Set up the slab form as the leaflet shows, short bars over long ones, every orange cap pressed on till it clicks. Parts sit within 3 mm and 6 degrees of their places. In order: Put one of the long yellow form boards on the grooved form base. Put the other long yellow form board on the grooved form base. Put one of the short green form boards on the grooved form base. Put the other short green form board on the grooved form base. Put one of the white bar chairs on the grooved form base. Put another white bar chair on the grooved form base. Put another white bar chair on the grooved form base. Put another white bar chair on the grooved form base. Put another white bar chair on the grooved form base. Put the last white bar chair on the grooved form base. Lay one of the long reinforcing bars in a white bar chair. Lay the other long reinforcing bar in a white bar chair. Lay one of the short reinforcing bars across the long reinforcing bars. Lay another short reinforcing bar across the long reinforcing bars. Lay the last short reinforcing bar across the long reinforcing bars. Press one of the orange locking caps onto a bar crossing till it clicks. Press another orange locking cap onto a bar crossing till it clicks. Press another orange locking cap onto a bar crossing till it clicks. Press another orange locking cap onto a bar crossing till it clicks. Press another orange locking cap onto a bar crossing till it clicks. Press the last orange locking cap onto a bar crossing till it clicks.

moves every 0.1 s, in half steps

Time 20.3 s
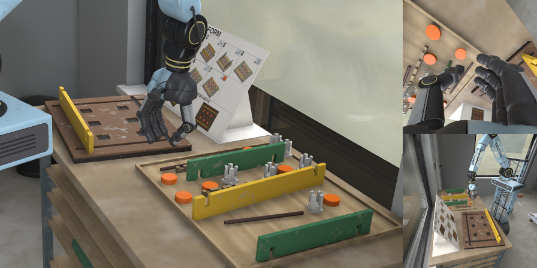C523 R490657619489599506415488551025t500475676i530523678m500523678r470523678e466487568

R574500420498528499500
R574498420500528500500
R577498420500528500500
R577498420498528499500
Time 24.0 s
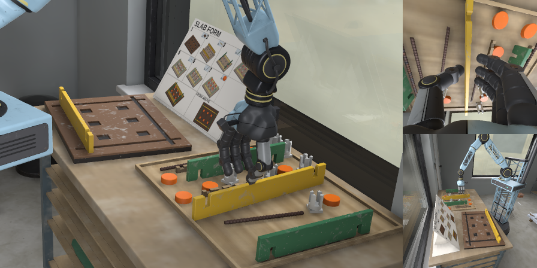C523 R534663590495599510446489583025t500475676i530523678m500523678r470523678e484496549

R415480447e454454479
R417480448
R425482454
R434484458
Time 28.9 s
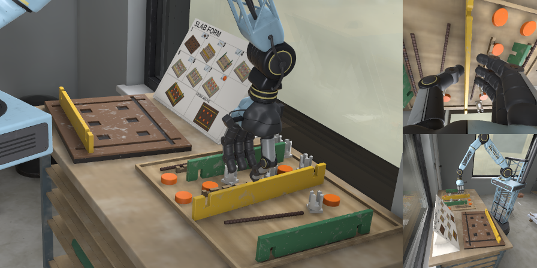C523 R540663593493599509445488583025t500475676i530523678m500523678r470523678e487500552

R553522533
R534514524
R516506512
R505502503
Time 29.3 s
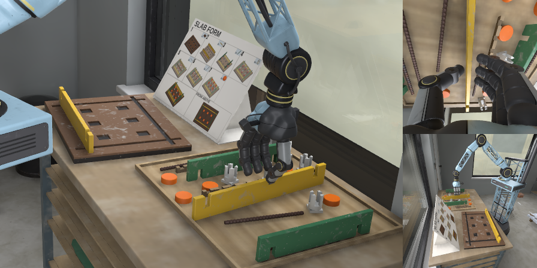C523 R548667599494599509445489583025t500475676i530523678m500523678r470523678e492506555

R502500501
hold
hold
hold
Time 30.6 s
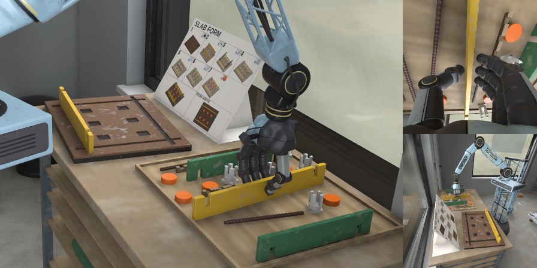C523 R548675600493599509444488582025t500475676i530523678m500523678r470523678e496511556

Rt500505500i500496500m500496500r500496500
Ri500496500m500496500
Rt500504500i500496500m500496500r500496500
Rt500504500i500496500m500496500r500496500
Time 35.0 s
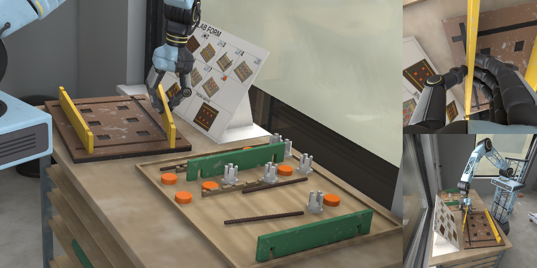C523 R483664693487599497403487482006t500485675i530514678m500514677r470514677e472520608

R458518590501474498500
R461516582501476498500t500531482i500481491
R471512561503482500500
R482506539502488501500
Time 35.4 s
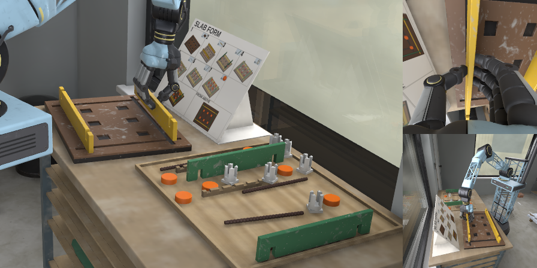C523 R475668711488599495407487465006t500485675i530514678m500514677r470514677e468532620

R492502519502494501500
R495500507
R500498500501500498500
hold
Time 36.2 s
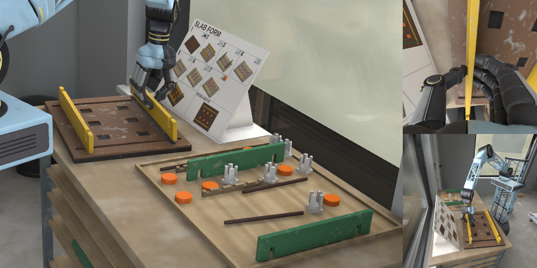C523 R473669714494600499408494462006t500485675i530514678m500514677r470514677e464530622

R490508500508500481500
R497510498
R497508498
R498506496
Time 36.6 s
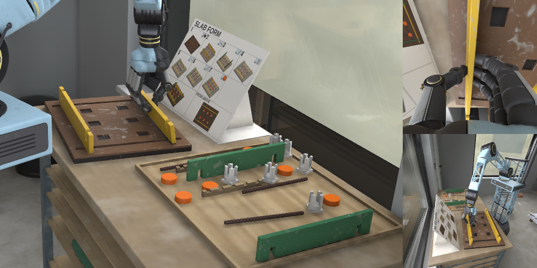C523 R471671713502600503407503462006t500485675i530514678m500514677r470514677e459527623

R495502494498500503500
R499502494496500509500
R511504495494500515500
R514506498492500519500
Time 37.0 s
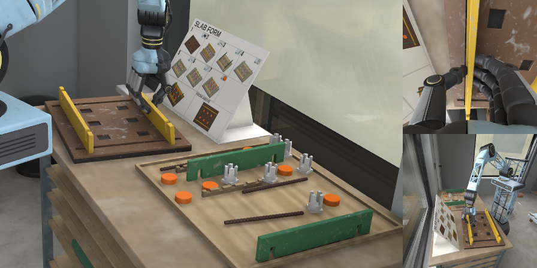C523 R471672713496600500408497462006t500485675i530513677m500514677r470514677e463530622

R512506501491500516500
R509508501493500510500
R503510502496500502500
R500504500
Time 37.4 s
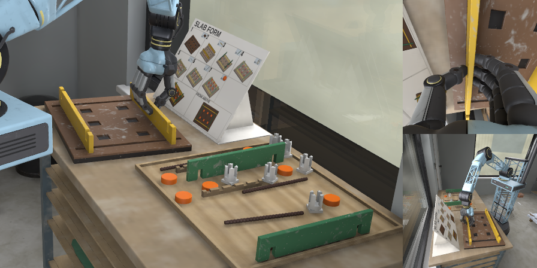C523 R473673713489599495408488462006t500485675i530514677m500514677r470514677e467537623

R497498500500500500500
hold
hold
hold
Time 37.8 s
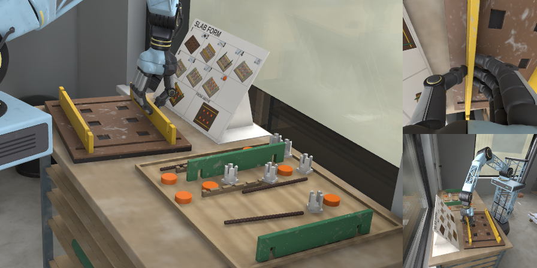C523 R473673713489599495408488463006t500485675i530514677m500514677r470514677e467537623

Rt500516492i500490496m500490496r500491496
Rt500501500i500499500m500499500r500499500
R500496500t500499500i500501500m500501500r500501500
hold
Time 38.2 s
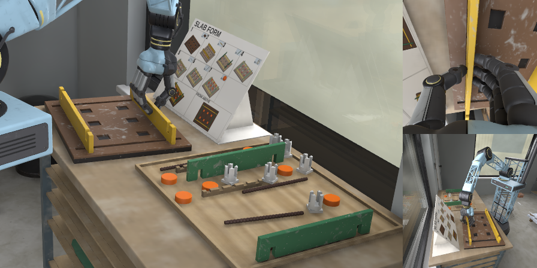C523 R473673714489599495408488463010t500482676i530515678m500515678r470515678e467537623

R500496500t500500499i500501499m500501499r500501499
Rm500501500r500501500
R501496498t500496499i500505500m500505500r500505500
R501492498t500493500i500508500m500507500r500506500
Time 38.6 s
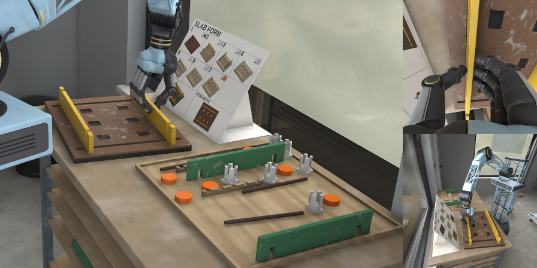C523 R473672713489599495408488463014t500481675i530518678m500518678r470518677e467536623

R500476500i500506500r500505500
R501458498t500496501r500503501
R507440487500506500500i500501501
R514432473500512500500
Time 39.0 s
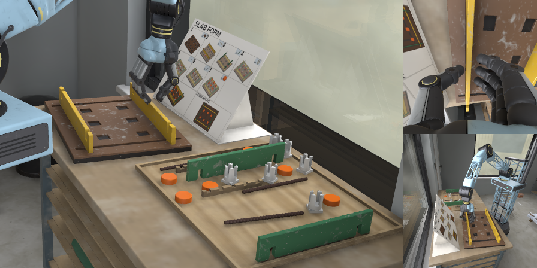C523 R474662712489599496407488465024t500475676i530523678m500523678r470522678e467530620

R530452445500526500500
R544482421500538500500m500500501e512444449
R552498410500544500500e514448446
R552500410499544502500e515454444
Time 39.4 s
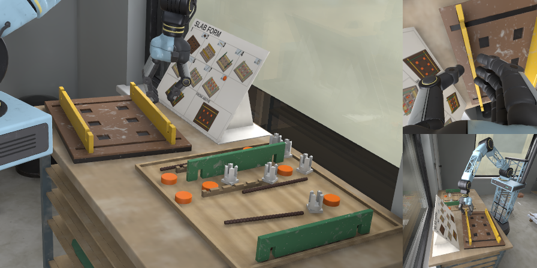C523 R483658695489599499401489493025t500475676i530523678m500523678r470522678e469518609

R551498408499544502500
R552498410500544500500
R554498408500544500500
R551498408500544500500
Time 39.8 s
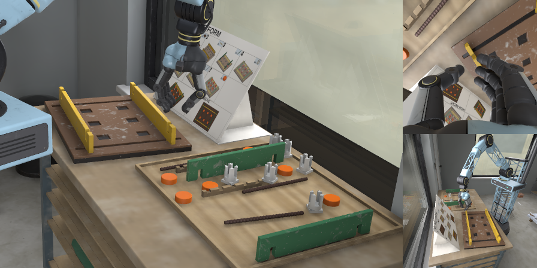C523 R495658676489599503404488526025t500475676i530523678m500523678r470522678e472509597

R551500408500544500500
R551498408499544502500
R552498410499544502500
R552498410500544500500
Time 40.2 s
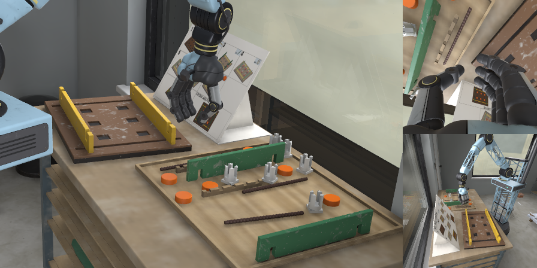C523 R506657656490599507418488556025t500475676i530523678m500523678r470522678e474502586

R550498410498544499500
R550498410498542499500
R547500418499540502500
R542498427500536500500e500486473
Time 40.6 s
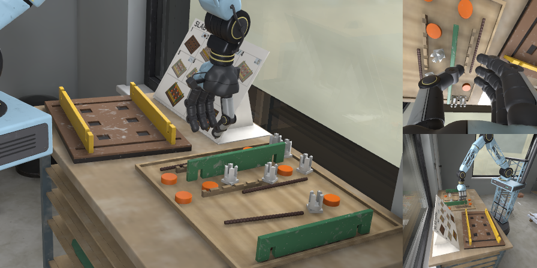C523 R517657638493599509440488579025t500475676i530523678m500523678r470522678e475498576

R530498445498526499500
R517498466498516499500
R510500483500508500500
R505500493
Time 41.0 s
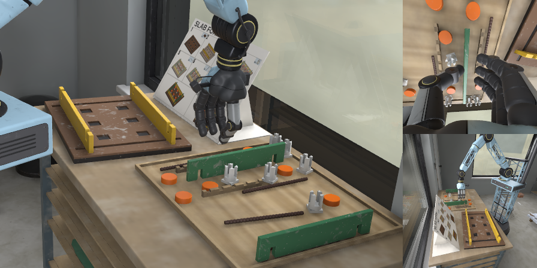C523 R521657631494599510449488585025t500475676i530523678m500523678r470522678e475496573

hold
hold
R500500500
hold
hold
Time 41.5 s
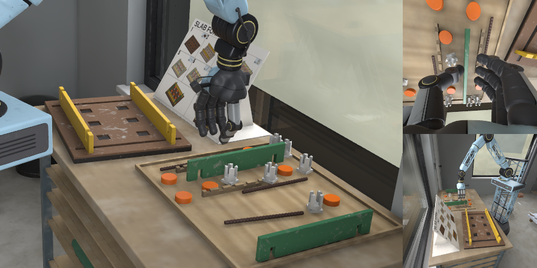C523 R521657631494599510449489585025t500475676i530523678m500523678r470522678e475496573

R516512509499502502500
R536524518
R552536527
R555538530
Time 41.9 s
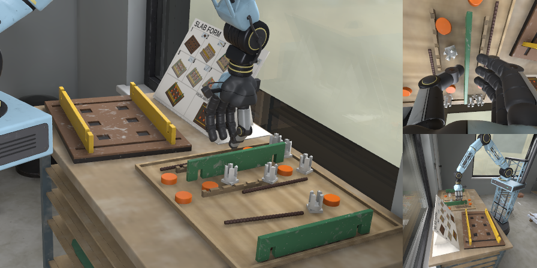C523 R529662635493599509450489586025t500475676i530523678m500523678r470522678e480502576

R547532524
R533522516
R517512507
R505504503
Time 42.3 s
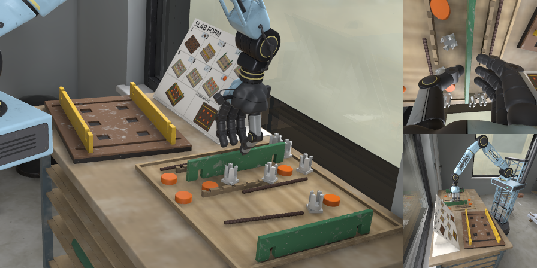C523 R535667638493599509450489586025t500475676i530523678m500523678r470522678e485509579

hold
R500498500
hold
hold
hold
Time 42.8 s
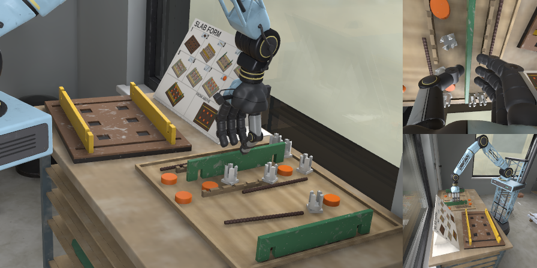C523 R535667638494599510450489586025t500475676i530523678m500523678r470522678e485509579

R500518500
R500534500
R500540500
R500532500500500497500
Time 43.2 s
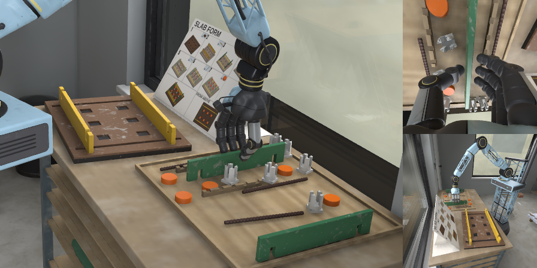C523 R535672638494599509450489586025t500475676i530523678m500523678r470522678e487513580

R500520500
hold
hold
hold
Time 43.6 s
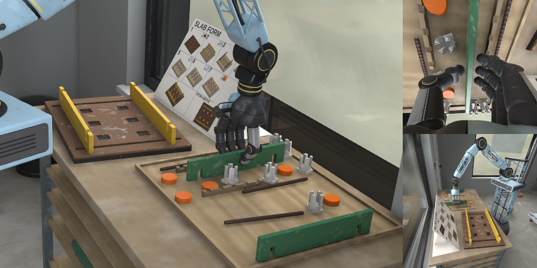C523 R535675638495599509449489586025t500475676i530523678m500523678r470522678e488514582

Rt500502500i500497500m500497500r500498500
Rt500505500i500494500m500494500r500495500
Rr500494500
Rt500505500i500494500m500494500r500494500
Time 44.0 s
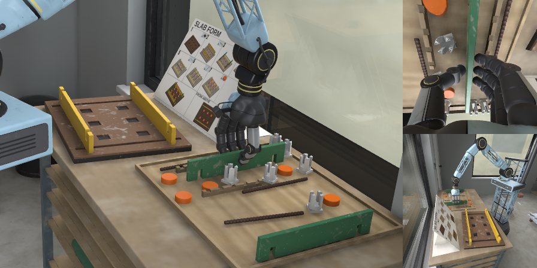C523 R535675638495599509449489586015t500479676i530518678m500518679r470517678e488514582

Rt500505500i500494500m500494500r500494500
Rt500505500i500494500m500494500r500494500
Rt500502500i500494499m500494499r500494499
Rt500506497i500496498m500496498r500496498
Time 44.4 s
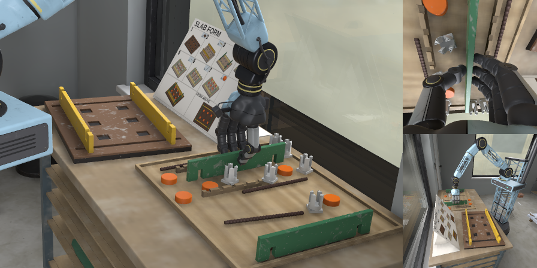C523 R535675638495599509449489586009t500481676i530513679m500513679r470513679e488514582

Rt500520490i500490495m500490495r500491495
Rt500532482i500484492m500484492r500485492
Rt500535480i500482492m500482492r500482492
Rm500482492
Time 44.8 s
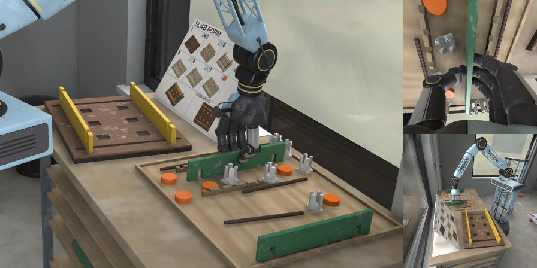C523 R535675638495599509449489586006t500483675i530512678m500512678r470512677e488514582

Rt500533481
hold
hold
R500478500
R497460500
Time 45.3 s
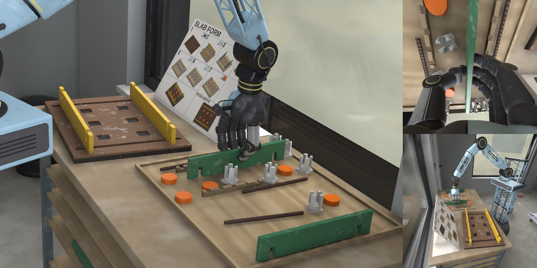C523 R535672638495599509449489586006t500483675i530512678m500512678r470512677e487513581

R482452504500502500500
R463456510
R439464523500504500500
R417474529500504500500
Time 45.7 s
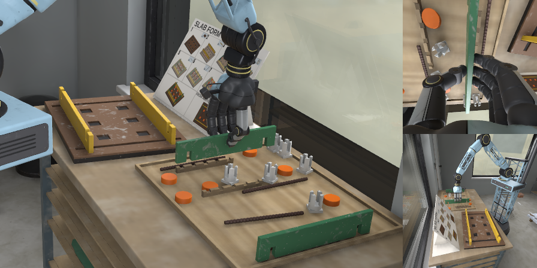C523 R525664642495599510452489587006t500483675i530512678m500512678r470512677e480505581

R407478534500504500500
R404476535499504502500
R404476535499506502500
R404478535500506503500e440468526
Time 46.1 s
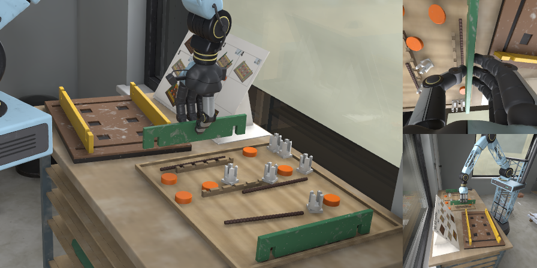C523 R505659649495599510455489589005t500483675i530512678m500512678r470512677e468497586

R404478535502504501500e440470526
R404476535500504500500e440472521
R405476533499506502500e442474520
R405478533
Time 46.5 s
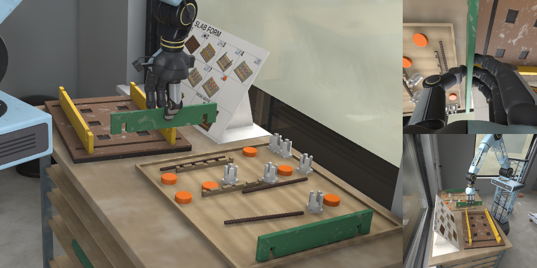C523 R484654656495599510459489590005t500483675i530512678m500512678r470512677e455491591

R405478533499504502500
R407480534500506500500
R417494529
R434510524500504503500
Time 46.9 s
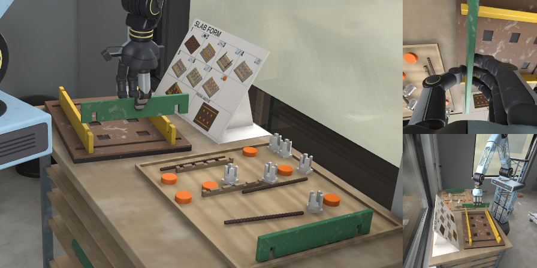C523 R465652663496599510461489592005t500483675i530512678m500512678r470512677e442487595

R462522512
R487528505
R497518500
R500506500
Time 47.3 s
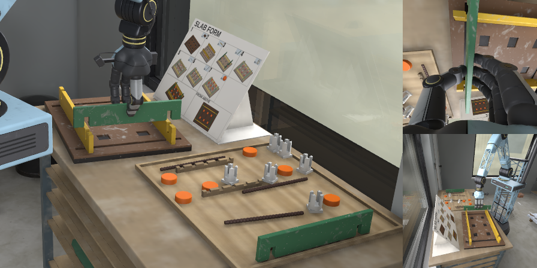C523 R462656664495599510463489592005t500483675i530512678m500512678r470512677e442489599

hold
R501500498
hold
R500500500
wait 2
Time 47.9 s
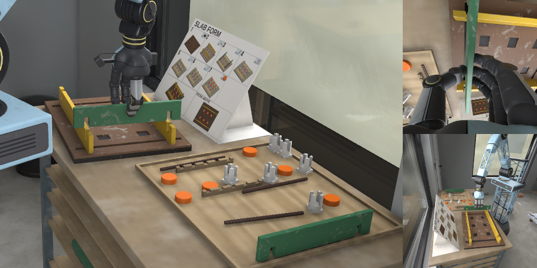C523 R462656664495599510463489592005t500483675i530512678m500512678r470512677e442490599

R506498499503500500500
R508500499506500499500
R507504497
R501510498
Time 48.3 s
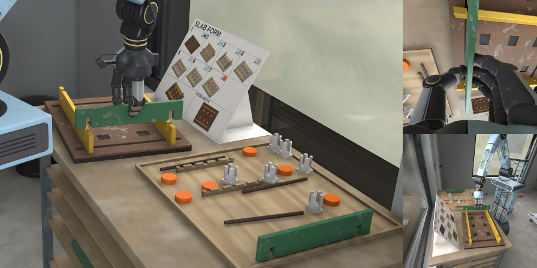C523 R463657664495599513462487592005t500483675i530512678m500512678r470512677e444490598

R499516502
R500522500
R500528500498500499500
R499534502497500498500
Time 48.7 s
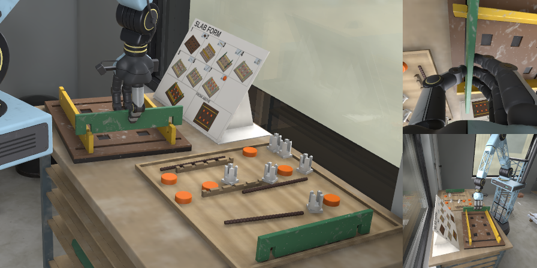C523 R463662664495599512462487592005t500483675i530512678m500512678r470512677e445493601

R498534503496500495500
R502532501496502495500
R500524500496500495500
R502516501498500496500
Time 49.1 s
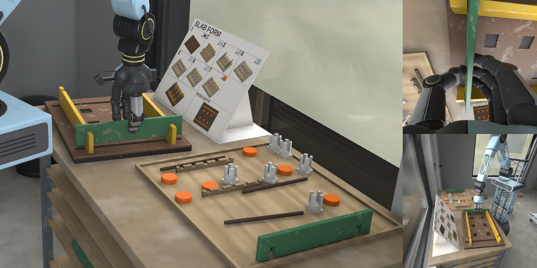C523 R463669664498600509462491592005t500483675i530512678m500512678r470512677e443497607

R500512500
R500510500503500500500
R500508500506500502500
R498504499510500503500
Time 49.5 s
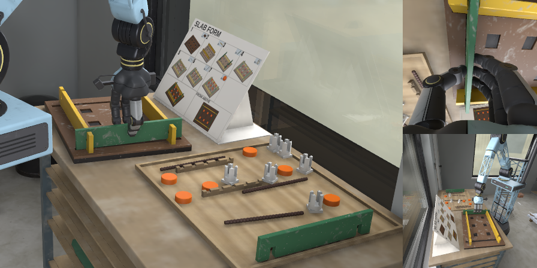C523 R463671664499599511463490592005t500483675i530512678m500512678r470512677e444498608

R498502496509500504500
R495502497507500505500
R498504499500500503500
R500506500496500502500
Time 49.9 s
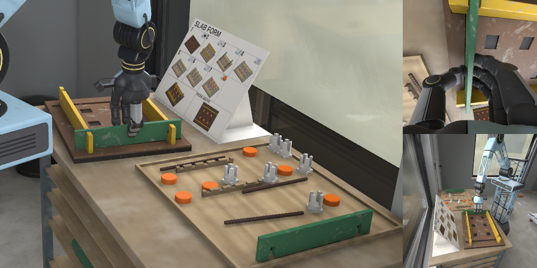C523 R462672664496599515463485592005t500484675i530512678m500512678r470512678e449498605

R500508500494500501500
R502506501
R502502501499500502500
hold
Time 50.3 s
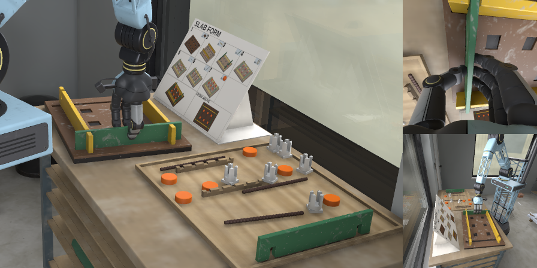C523 R463673664495599512463487592005t500484675i530512678m500512678r470512678e449500607

hold
hold
Rt500517492i500491496m500490496r500491496
R500498500t500501500i500499500m500499500r500499500
R500496500t500499500i500501500m500501500r500501500
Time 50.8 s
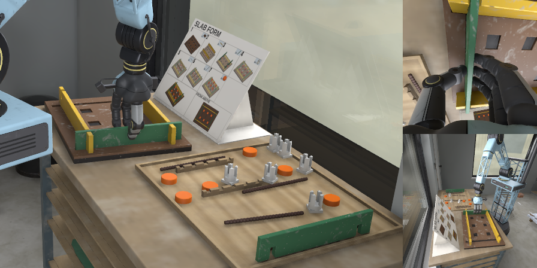C523 R463673664495599512463487592007t500483675i530513678m500513678r470513678e450500607

R500496500
R500496500t500500499i500501499m500501499r500501499
R500496500t500500499
R500496500t500496500i500505500m500505500r500505500
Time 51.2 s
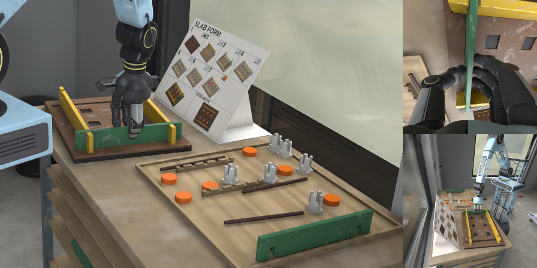C523 R463672664495599512463487592011t500481675i530514678m500514678r470514677e449499606

R501494498t500491500i500509500m500509500r500509500
R501476498
R501456498t500495500
R508438489t500499500
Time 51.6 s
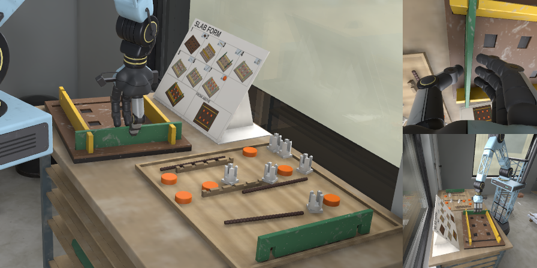C523 R463667664495599513463487592027t500473675i530523678m500523678r470523677e448496603

R520434472500498500500t500501501r500501501
R542456449
R558484429500498500500
R568500418t500501500e539490449
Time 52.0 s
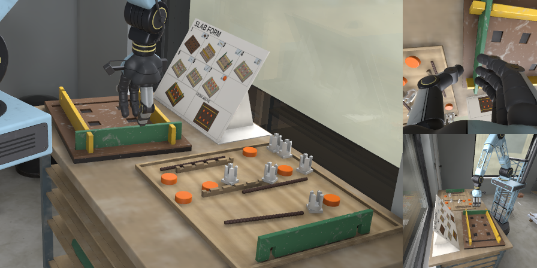C523 R471658654495599513462486591027t500474676i530523678m500523678r470524678e450489591

R568500416500498500500
R566498414498498499500
R568498416497496500500
R567500417
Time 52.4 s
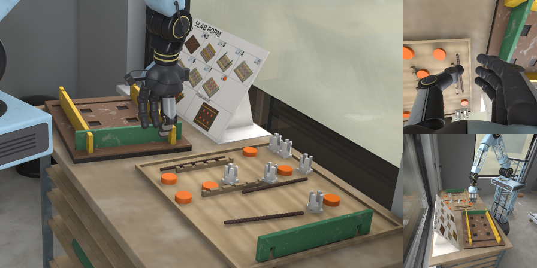C523 R485657636495599512460487591026t500474676i530523678m500523678r470524678e459487579

R567500417500498500500
R567500417
R567500417498498499500
R567500417
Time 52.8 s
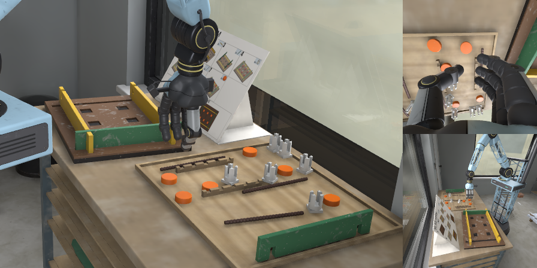C523 R500658618495599512458487590026t500474676i530523678m500523678r470524678e467487566

R567498417498498499500
R568498416500496500500
R568498416
R565500416498498499500
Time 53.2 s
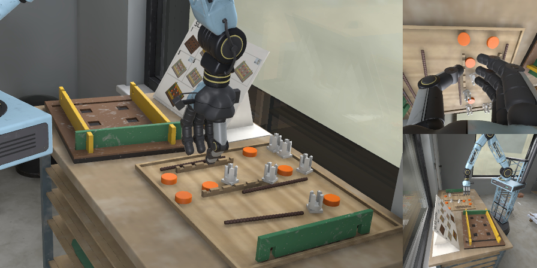C523 R515657600494599512456487589026t500474676i530523678m500523678r470524678e474488553

R564498418498498499500
R564498418e521510454
R568500416498498499500
R567500417
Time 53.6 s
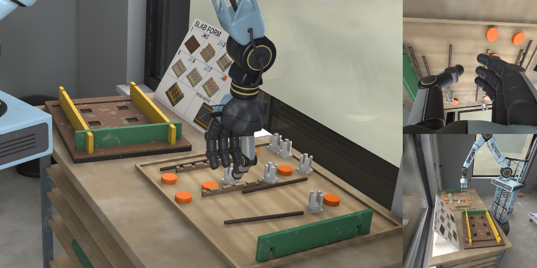C523 R529657582495599511455488588026t500474676i530523678m500523678r470524678e479490542

R567498417498498499500
R565498416
R567500417500498500500
R567498417500496500500
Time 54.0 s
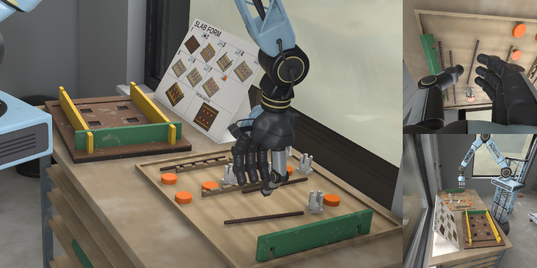C523 R544657564495599511453488588026t500474676i530523678m500523678r470524678e484494530

R564498418
R560498423498498499500
R553500432
R540500450
